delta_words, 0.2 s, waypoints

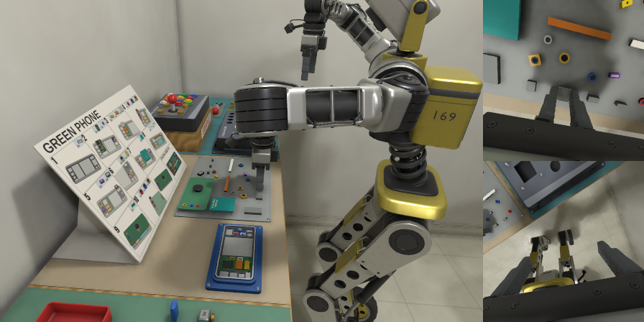R 227 224 1051, 0 100 0, 37 0 93, 110. L 61 476 762, 0 100 0, 8 0 100, 21. Base. Camera 496, 1 47 88, 100 -2 0

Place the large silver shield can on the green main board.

L left 1 up 14 near 4 tipaway 0 close 10 B500500500
